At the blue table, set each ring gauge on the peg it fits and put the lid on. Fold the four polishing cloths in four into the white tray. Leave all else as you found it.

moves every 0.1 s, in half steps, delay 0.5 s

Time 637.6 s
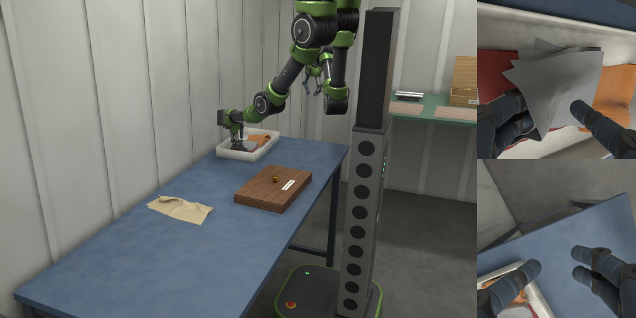C522 R594644823501600499574498433030t500476646i512523647m488523647e608638742 L497695783520588544536452580026t500522646i512479647m488479647e528620681

L489478474494500502500t500504500i500496500m500496500
L489470480490500504500
L490460488482500509500
L488444500474500513500t500509500i500491500m500491500
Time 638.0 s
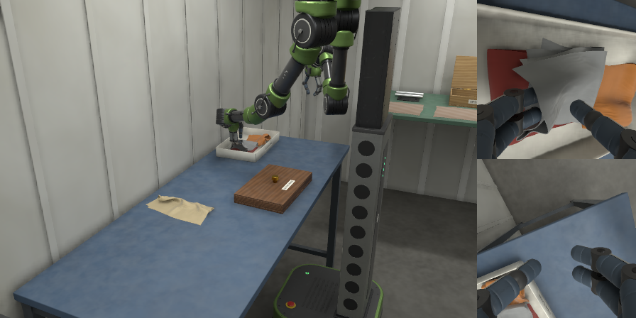C522 R594644823501600499574498433030t500476646i512523647m488523647e608638742 L495693780519588542536453581026t500522646i512479647m488479647e529621679

L486430508469500515500t500503500i500497500m500497500
L484416515467498515500t500510500i500490500m500490500
L483408517466494513500t500502500i500497500m500497500
L479400519466492513500t500510500i500489500m500489500
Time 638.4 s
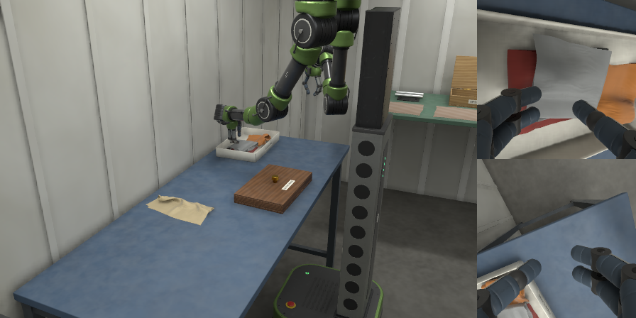C522 R594644823501600499574498433030t500476646i512523647m488523647e608638742 L493689776518591538537458583032t500526646i512476647m488476647e530624675

L481402519468492513500t500510499i500489500m500489500
L486428512478494509500
hold
L498488498t500502500
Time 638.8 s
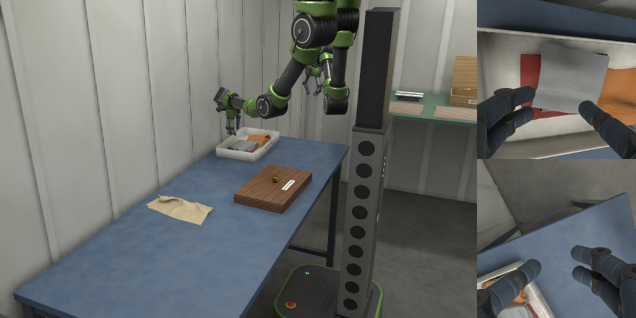C522 R594644823501600499574498433030t500476646i512523647m488523647e608638742 L490677777509597522539477589047t500533646i512469647m488469647e530622679

hold
hold
L492500452498490500500t500501500i500499500m500499500
L483502407498480500500i500498500
